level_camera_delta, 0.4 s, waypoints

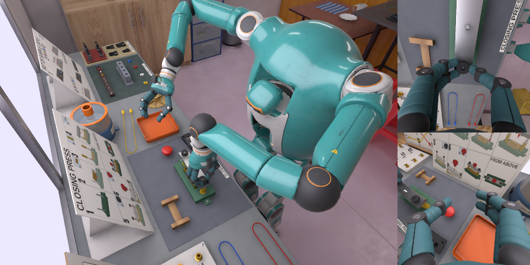R -179 646 724, -35 59 -73, -90 2 44, 45, tips 0 -31 145, 12 30 146, -12 30 147. L 6 711 489, 0 100 0, 86 0 51, 15, tips 0 17 145, 12 -17 147, -12 -14 146. Base. Camera 809, -1 71 70, 100 1 0

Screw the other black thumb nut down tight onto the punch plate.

R500500500500500500501t500501501i500500500m500501500 L500499500500534499485t500477489i500519492m500515494 B500500500
